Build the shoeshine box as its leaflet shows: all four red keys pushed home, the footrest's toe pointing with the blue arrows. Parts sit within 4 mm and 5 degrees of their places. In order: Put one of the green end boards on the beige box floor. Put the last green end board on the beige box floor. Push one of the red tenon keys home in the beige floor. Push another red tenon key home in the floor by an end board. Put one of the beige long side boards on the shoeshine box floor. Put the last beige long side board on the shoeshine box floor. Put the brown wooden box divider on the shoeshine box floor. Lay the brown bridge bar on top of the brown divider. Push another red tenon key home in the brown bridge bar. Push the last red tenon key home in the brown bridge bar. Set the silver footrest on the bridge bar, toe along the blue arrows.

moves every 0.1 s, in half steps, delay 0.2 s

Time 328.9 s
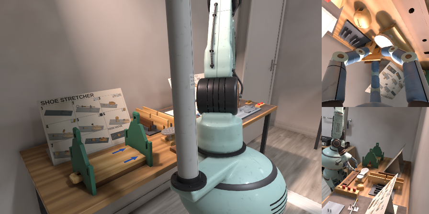C517 R552588523453579539443507418029t500478647i519511647m481511647e559463465

R590542560503524512500
R574536549503518510500
R554530535503512505500
R528516520501506502500
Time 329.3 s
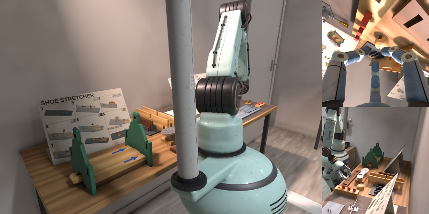C517 R572597537453574549428501430029t500478647i519511647m481511647e573476474

R509506507
hold
hold
R498520501497500499500
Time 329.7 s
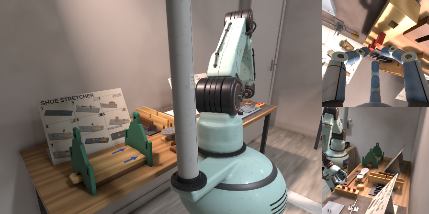C517 R577600540454573551426500433029t500478647i519511647m481511647e576479475

R499540503496498500500
R501542502
R502534499
R501518497
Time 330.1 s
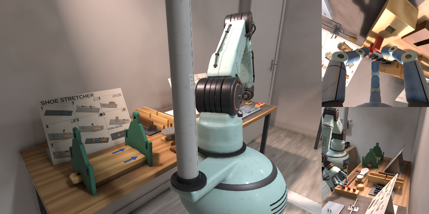C517 R577606540453573549426498432029t500478647i519511647m481511647e578483478

hold
Ri504501501
Rt500506500i499498501m505497500
hold
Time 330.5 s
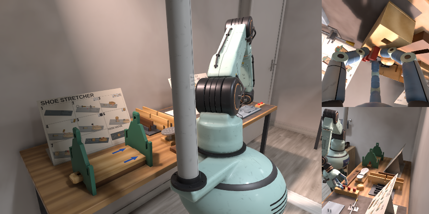C517 R577609540453573549426499432027t500478647i516511646m481511647e578485479

Rt500506500i499498501m505497500
Rt500506500i497497501m505497500
Rt500501500m501499500
Rt500502499i500499500m502498499
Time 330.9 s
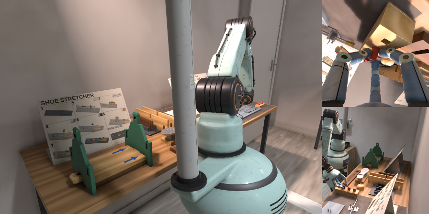C517 R577609540453573549426499432017t500484648i514509647m486509648e578485479

Rt500511494i489493493m513492492
Rt500521488i479487484m524485483
R498496501t500527483i472483477m528482477
R498476501i480484483m519483483
R498454504t500527484i479484483m517482485
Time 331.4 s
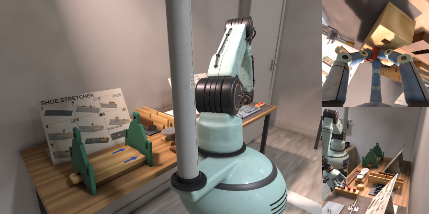C517 R577609540453573549426499432006t500485646i506507643m495507643e578485479

R497446502t500525485m521483482
R497452502
R499472503i480484482
R501490502
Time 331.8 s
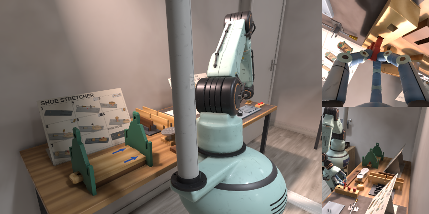C517 R576599541454573550426499433006t500485646i505507643m495507643e575478475

hold
hold
R478480483507486489500
R453458465513470476500
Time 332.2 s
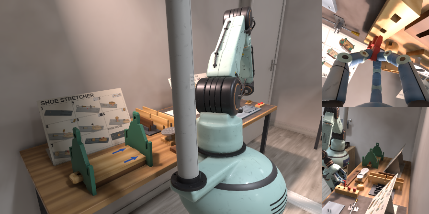C517 R576597541454573549426499433006t500485646i506507643m495507643e574477474

R431442448518460468500
R417436440519452465500
R412434434521446462500
R413440433521444462500
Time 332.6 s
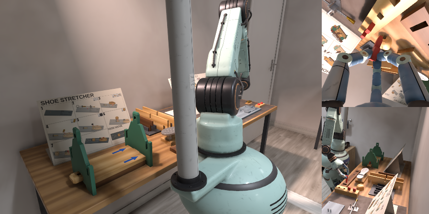C517 R565587532456577547446519418006t500485646i506507643m495507643e562462464

R416446434520440460500
R418450437520436460500
R423456441520434463500
R426460442518434464500
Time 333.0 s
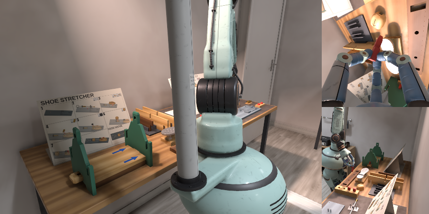C517 R546574518462582542494543410006t500485646i506507643m495507643e545449445

R428464445518434464500
R431468448516434465500
R434472448514432466500
R434472448514430468500
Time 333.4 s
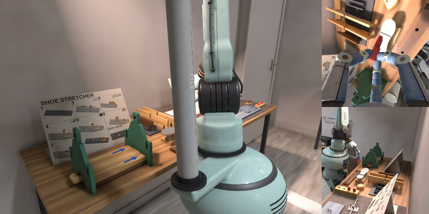C517 R530565506467587536550549428006t500485646i506507643m495507643e536444425

R435476450512432469500
R435478450512430469500
R437478449511428472500
R437478449510428473500
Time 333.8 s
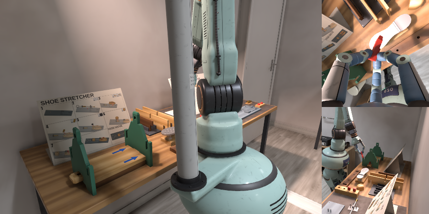C517 R516560495473591530588536470006t500485646i506507643m495507643e536443410

R435482450509428472500
R436484452508428474500
R435486450504428476500
R434486448503426477500
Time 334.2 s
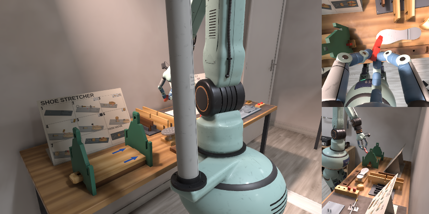C517 R501555483479595524596515525006t500485646i506507643m495507643e541443404

R431488448504424479500
R429492447502424480500
R427494444500426481500
R427498444499426482500
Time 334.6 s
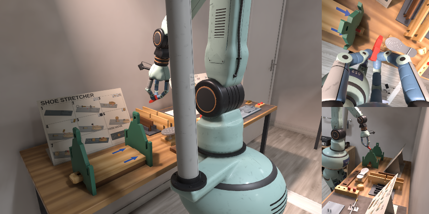C517 R487552472484597518568498573006t500485646i506507643m495507643e544442407

R422500440497424483500
R418504437495424484500
R412508431495424487500
R405514427495424487500
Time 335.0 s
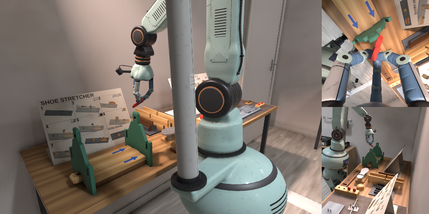C517 R470552459491599511517491598006t500485646i506507643m495507643e538443415

R401518424493426488500
R404522425492432491500
R415522432491440493500
R431518443493452492500
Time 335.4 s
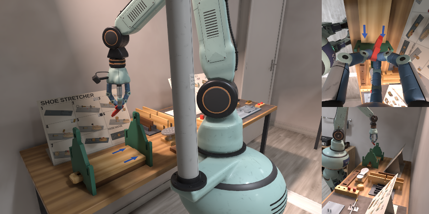C517 R450555443497600505461495592006t500485646i506507643m495507643e520446421

R443492452500472488500
R447462455509490483500
R444444450520498474500
R436442443530500464500
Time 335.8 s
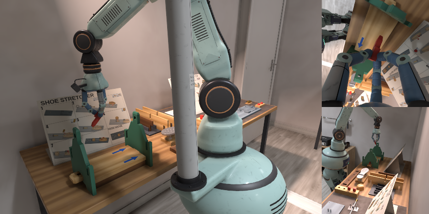C517 R435555431505600504436500577006t500485646i506507643m495507643e507450420

R431476439538502454500
R428520438541502448500
R434568444538502451500
R448602456534500459500
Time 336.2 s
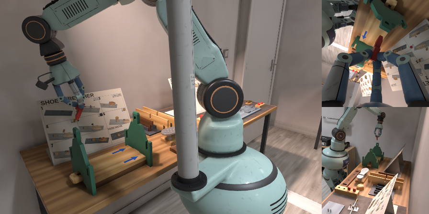C517 R422547419533590527436501577006t500485646i506507643m495507643e479466409

R466622474524500469500
R480628491516500481500
R494630506510500489500
R505622513506500494500
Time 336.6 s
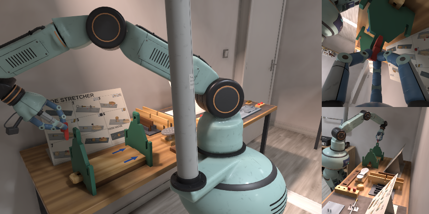C517 R412568411556570544437502577006t500485646i506507643m495507643e457498399

R509600515
R508572514
R507536508
hold
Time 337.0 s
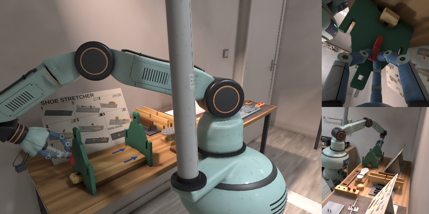C517 R413592414559566547437502577006t500485646i506507643m495507643e452510399

R500500500
hold
R501502502
R505510504500496500500
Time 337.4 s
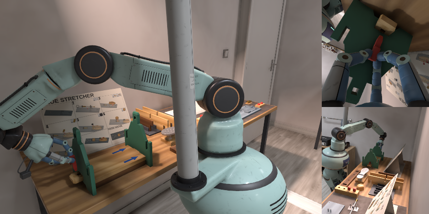C517 R414595414559566547437502577006t500485646i506507643m495507643e452510399

R508518505503494501500
R508520505
R508522505
R505522504
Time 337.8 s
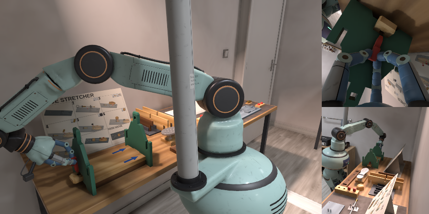C517 R415598415557566549434501576006t500485646i506507643m495507643e452510399

R501524502
R500526500
R500528500498500501500
R501528502
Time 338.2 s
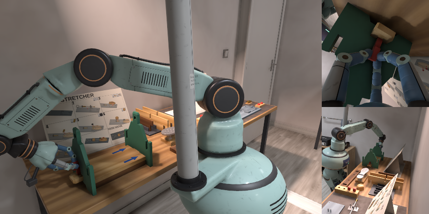C517 R416603416557566549435501576006t500485646i506507643m495507643e451513399

R501526502499500503500
R500516500
hold
hold
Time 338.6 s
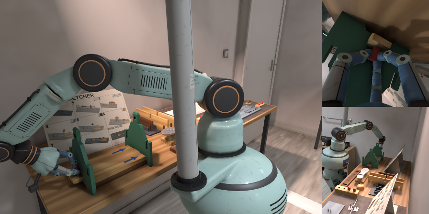C517 R416608416557567549435500576006t500485646i505507643m495507643e451516399

Rt500513494i489492493m511491492
Rt500499500i499500500m501500500
R497502499t500498500i502501500m498501500
Rt500497500i503501500m498501500
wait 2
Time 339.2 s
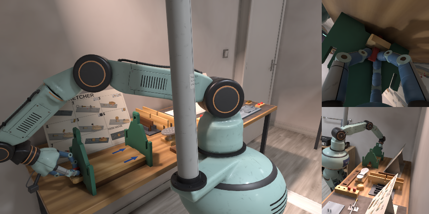C517 R416609416556567548435500576011t500482647i507509643m493509644e451516399

hold
R499498498
R495496496
R494496494
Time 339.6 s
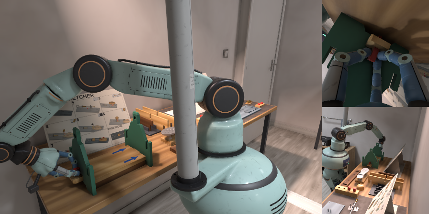C517 R416608416556567549435500576012t500481647i509509643m492509644e451516399

R488486488t500492500i509504502m489504502
R479468480497498499500i512504502m487504502
R466452490492494498500i512504502m488504502
R450442514486488499500i508502502m492502502
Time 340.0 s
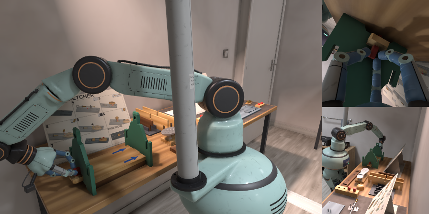C517 R413605413556567548434501575024t500476647i515511645m485511645e451517398

R446438546478482499500m496501501
R449436575473478498500
R464440596468474498500m499500500
R486448609467468499500m499500500
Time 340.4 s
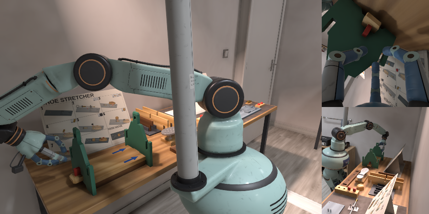C517 R401591422551574544425513565036t500473647i522513646m478513647e451514404

R511454615465464500500
R534464610464462503500
R552470611465460504500
R565478605467458503500i501500500
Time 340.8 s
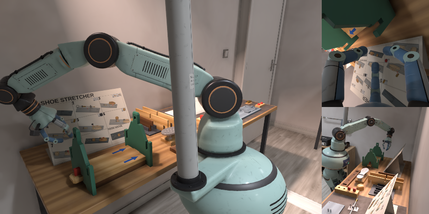C517 R403582446541584535412527538036t500473647i522513647m477513647e458495420

R574484600470460504500
R576490596473462505500
R581492596475462505500
R582496593478464506500
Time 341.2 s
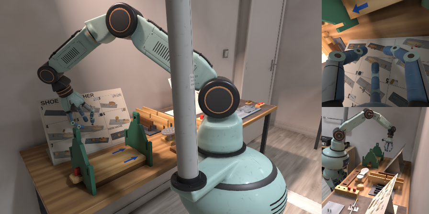C517 R418578469528593525404529503037t500473647i523513647m477513647e474476434

R583498592479466508500
R583500592481468507500
R583502592484470508500
R583506595486472508500
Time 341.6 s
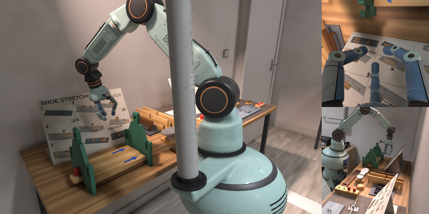C517 R436578489518597515406521473037t500473647i523513647m477513647e488467444

R583508595488474507500
R581510592490474506500
R578514595491476505500
R577516598492480507500
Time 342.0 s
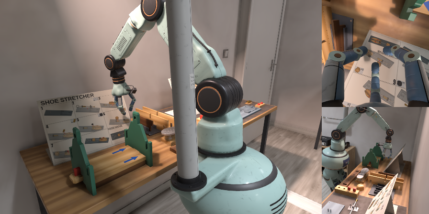C517 R454580509510599508413512453037t500473647i523513647m477513647e498466454

R576520599494482506500
R571522600496484505500
R566526598496488505500
R564530599498490504500
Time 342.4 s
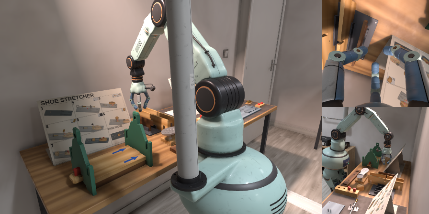C517 R471584531504600503420505441037t500473647i523513647m477513647e505472467

R561534598499490503500
R559536598499490503500
R549534585499492503500
R534528564499496503500
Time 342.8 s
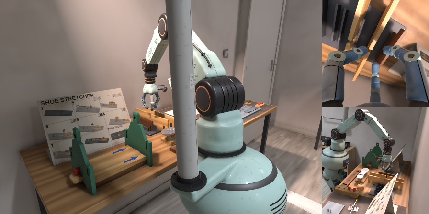C517 R485591553501600501424502435037t500473647i523513647m477513647e511484481

R520516537500498500500
R508506516
hold
hold
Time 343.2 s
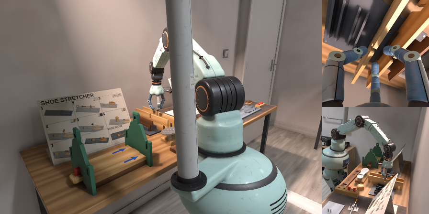C517 R491595562501600500426500433037t500473647i523513647m477513647e513493488

hold
R499520498501500502500
R499542498
R499554498
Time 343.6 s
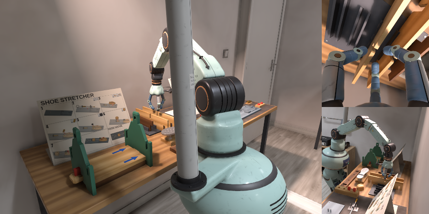C517 R490597562500600500426500433037t500473647i523513647m477513647e513493488

R500554500
R500544500
R500530500
R500516500
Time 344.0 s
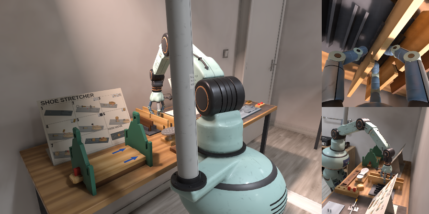C517 R490608562500600500426500433037t500473647i523513647m477513647e513499490

hold
hold
Rt500505500i496498500m504498500
hold
Rt500505500i496498500m504498500
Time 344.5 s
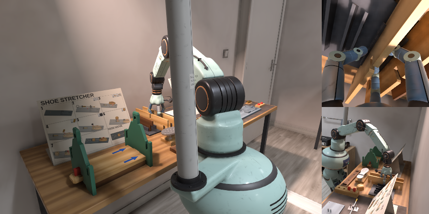C517 R490610562500600501426500433036t500474647i523513647m478513647e512500491

Rt500505500i495498500m504497500
Rt500505500i496498500m504497500
Rt500505500i496497500m504497500
Rt500505500i496497500m505498500
